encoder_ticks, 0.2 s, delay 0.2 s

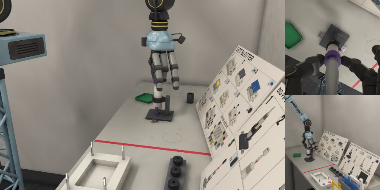R joints 32 37 -31 118 35 34 46, 364 -479 977, 1 0 -100, -70 -71 -1, 31, tips 0 -28 175, 30 95 177, 0 26 177, -30 95 176. Torso joints 602. Base. Camera -500 -879 1250, 83 45 -34, 48 -88 0
2417,2471,1694,3393,2445,2433,2575,31,0,-28,175,30,95,177,0,26,177,-30,95,176,602,0,0,2048

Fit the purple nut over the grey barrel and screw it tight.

2320,2520,1568,3391,2576,2486,3016,17,0,-1,165,30,94,177,0,-14,157,-30,94,176,602,0,0,2048
